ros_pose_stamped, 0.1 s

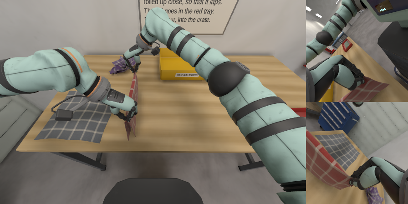R 591 92 159, 0 3 -100, 0 100 3, 0, tips 13 28 105, 18 38 104, 4 38 105. L 342 77 158, 0 -3 -100, 0 100 -3, 0, tips 12 -26 103, 18 -36 103, 4 -35 104. Base. Head 0 42. Camera 167 1 468, 61 0 -79, 0 -100 0
right_pose: {position: {x: 0.5907, y: 0.0916, z: 0.1586}, orientation: {x: 0.000, y: 1.000, z: 0.014, w: 0.000}}
right_gripper: {position: 0.0000}
right_thumb: {thumb_x: 0.0128, thumb_y: 0.0280, thumb_z: 0.1045}
right_index: {index_x: 0.0178, index_y: 0.0379, index_z: 0.1041}
right_middle: {middle_x: 0.0042, middle_y: 0.0379, middle_z: 0.1053}
left_pose: {position: {x: 0.3422, y: 0.0770, z: 0.1582}, orientation: {x: 0.001, y: -1.000, z: 0.013, w: 0.001}}
left_gripper: {position: 0.0000}
left_thumb: {thumb_x: 0.0121, thumb_y: -0.0260, thumb_z: 0.1032}
left_index: {index_x: 0.0177, index_y: -0.0363, index_z: 0.1034}
left_middle: {middle_x: 0.0041, middle_y: -0.0352, middle_z: 0.1035}
base: {forward: 0.0000, left: 0.0000, turn_left: 0.000}
head: {pan: 0.001, tilt: 0.734}

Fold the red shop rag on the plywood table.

right_pose: {position: {x: 0.5908, y: 0.0915, z: 0.1587}, orientation: {x: 0.000, y: 1.000, z: 0.014, w: 0.000}}
right_thumb: {thumb_x: 0.0158, thumb_y: 0.0574, thumb_z: 0.0915}
right_index: {index_x: 0.0147, index_y: 0.0211, index_z: 0.0938}
right_middle: {middle_x: 0.0042, middle_y: 0.0282, middle_z: 0.0994}
left_pose: {position: {x: 0.3422, y: 0.0771, z: 0.1582}, orientation: {x: 0.001, y: -1.000, z: 0.013, w: 0.001}}
left_thumb: {thumb_x: 0.0154, thumb_y: -0.0501, thumb_z: 0.0931}
left_index: {index_x: 0.0145, index_y: -0.0212, index_z: 0.0939}
left_middle: {middle_x: 0.0043, middle_y: -0.0284, middle_z: 0.0993}
base: {forward: 0.0000, left: 0.0002, turn_left: 0.000}
